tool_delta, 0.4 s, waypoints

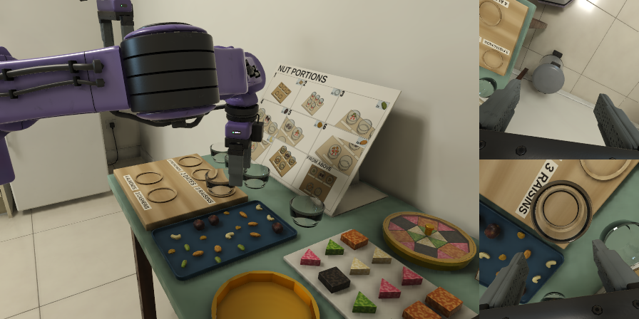R 10 332 685, 1 100 0, 20 0 98, 82. L -324 110 967, 0 100 0, -73 0 68, 94. Base. Camera 413, 1 41 91, 100 -3 0

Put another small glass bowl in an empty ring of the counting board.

R348459505500500492512 L500499500
